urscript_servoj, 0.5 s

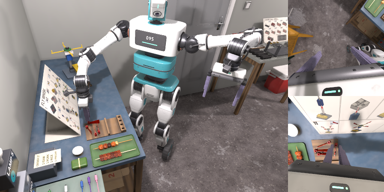R joints 63 25 -64 68 -117 93 92, 560 -187 63, -1 0 -100, -82 -58 1, 21. L joints 6 109 6 104 111 -97 16, 351 472 325, 0 0 -100, 0 -100 0, 128. Torso joints 395. Base. Camera 1170 453 871, -72 -33 -60, -45 89 5
servoj([1.1035, 0.4289, -1.1213, 1.1825, -2.0462, 1.6272, 1.5991]) # right
rq_move(213) # right
servoj([0.1002, 1.8984, 0.1065, 1.8209, 1.9401, -1.6846, 0.2740]) # left
rq_move(0) # left
set_torso([0.395])
set_base([0.000, 0.000, 0.0000])

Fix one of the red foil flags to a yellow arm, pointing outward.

servoj([1.0952, 0.4312, -1.1223, 1.1843, -2.0509, 1.6139, 1.6011]) # right
